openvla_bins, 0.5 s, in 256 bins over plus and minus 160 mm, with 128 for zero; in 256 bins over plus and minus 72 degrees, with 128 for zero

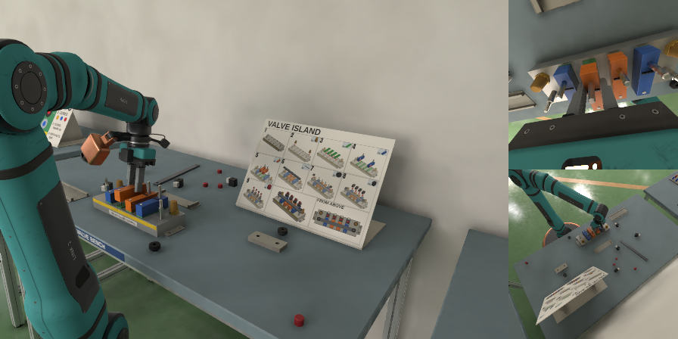R -354 50 1058, -13 98 17, 80 21 -56, 25. Camera 469, 4 -95 -31

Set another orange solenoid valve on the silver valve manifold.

128 137 131 128 128 128 31
